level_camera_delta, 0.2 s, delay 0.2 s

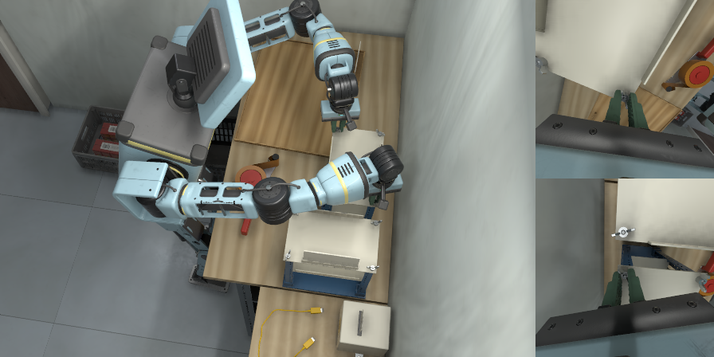R 281 1504 710, 1 100 -4, -99 0 -16, 12. L 185 1509 962, 1 100 -1, -100 1 -6, 13. Base. Camera 1778, -2 89 46, 100 2 0

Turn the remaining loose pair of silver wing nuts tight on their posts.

R500501502501502501518 L500501501500502500517 B500500500
